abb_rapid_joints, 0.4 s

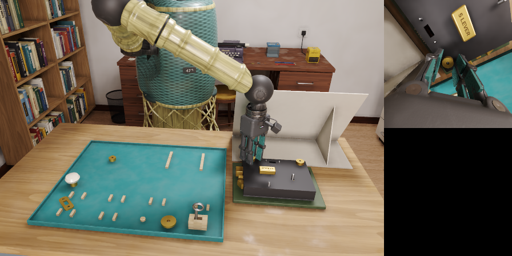R joints 116 12 55 99 114 60 49, 706 90 76, 0 0 -100, 38 -92 0, 33. Torso joints 624. Base. Camera 1492 -305 641, -85 21 -48, 24 97 0
MoveAbsJ [115.9,11.9,54.6,98.6,114.2,59.8,49.4], vmax, fine, tool0;
g_MoveTo 32.7;
Set_torso [624.2];
Set_base [0.0,0.0,0.0];

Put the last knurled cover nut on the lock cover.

MoveAbsJ [118.6,17.9,55.0,104.6,113.2,61.6,41.7], vmax, fine, tool0;
g_MoveTo 35.6;
